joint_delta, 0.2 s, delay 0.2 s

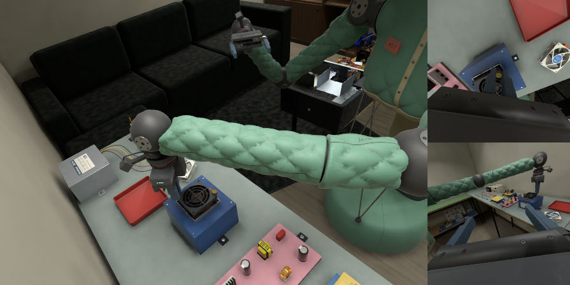R joints 20 38 6 131 -73 67 -28, 601 -232 271, 26 96 -7, 97 -26 2, 110. L joints 90 23 -82 61 -94 96 14, 1012 145 135, 0 0 -100, -39 -92 0, 12. Torso joints 545. Camera 991 620 670, -16 -74 -65, -93 34 -15

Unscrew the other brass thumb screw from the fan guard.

L496501509504491505990488
